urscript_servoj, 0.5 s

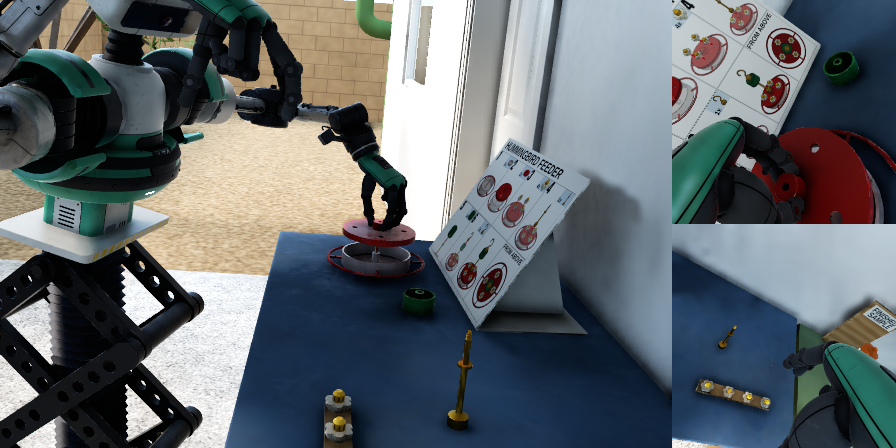R joints 93 76 -34 103 84 -105 21, 443 -399 384, 0 0 -100, 100 0 0, 96, tips 15 -12 123, 23 106 124, 6 106 125, -10 40 66, -21 39 60. L joints 67 75 -59 123 66 -62 30, 491 231 97, 0 0 -100, -94 34 0, 19, tips 15 -28 124, 24 -61 125, 6 -63 125, -10 -43 56, -22 -42 51. Torso joints 216. Base. Camera 729 -1071 463, -24 93 -27, 96 26 7
servoj([1.6208, 1.3260, -0.5878, 1.7911, 1.4582, -1.8401, 0.3668]) # right
rq_move(0) # right
set_thumb([0.015, -0.012, 0.123]) # right
set_index([0.023, 0.106, 0.124]) # right
set_middle([0.006, 0.106, 0.125]) # right
set_ring([-0.010, 0.040, 0.066]) # right
set_little([-0.021, 0.039, 0.060]) # right
servoj([1.1756, 1.3023, -1.0333, 2.1502, 1.1444, -1.0755, 0.5258]) # left
rq_move(206) # left
set_thumb([0.015, -0.028, 0.124]) # left
set_index([0.024, -0.061, 0.125]) # left
set_middle([0.006, -0.063, 0.125]) # left
set_ring([-0.010, -0.043, 0.056]) # left
set_little([-0.022, -0.042, 0.051]) # left
set_torso([0.216])
set_base([0.000, 0.000, 0.0000])

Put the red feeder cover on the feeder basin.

set_middle([0.005, 0.106, 0.125]) # right
servoj([1.1347, 1.3344, -1.0479, 2.1793, 1.0884, -0.9993, 0.5463]) # left
rq_move(245) # left
set_thumb([0.017, -0.045, 0.119]) # left
set_index([0.023, -0.051, 0.122]) # left
set_middle([0.006, -0.055, 0.122]) # left
set_ring([-0.010, -0.044, 0.055]) # left
set_little([-0.021, -0.042, 0.052]) # left
set_base([0.000, 0.000, -0.0003])
